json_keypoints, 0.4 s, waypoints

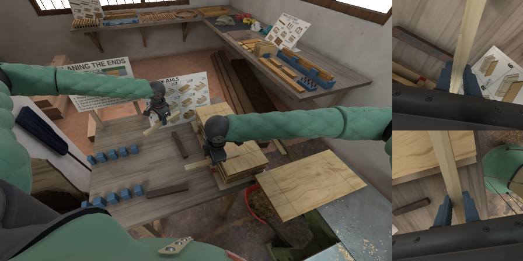R 491 53 990, 5 0 -100, -84 -54 -4, 21. L 682 370 940, 3 1 -100, 51 86 2, 21. Base. Head 16 49. Camera 139 26 1581, 63 18 -76, 27 -96 0
{"right": {"points": [484.8, 53.0, 1109.6, 507.7, 64.0, 990.6, 473.4, 42.1, 988.9]}, "left": {"points": [678.6, 369.0, 1059.5, 692.3, 387.7, 940.0, 671.6, 352.6, 939.1]}, "base": [0.0, 0.0, 0.000], "head": [0.278, 0.851]}

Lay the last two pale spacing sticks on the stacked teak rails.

{"right": {"points": [560.1, -11.2, 1106.0, 571.8, -5.0, 986.3, 555.2, -16.1, 985.8]}, "left": {"points": [750.4, 241.1, 1079.3, 759.7, 249.3, 959.5, 746.2, 234.1, 959.1]}, "head": [0.275, 0.849]}
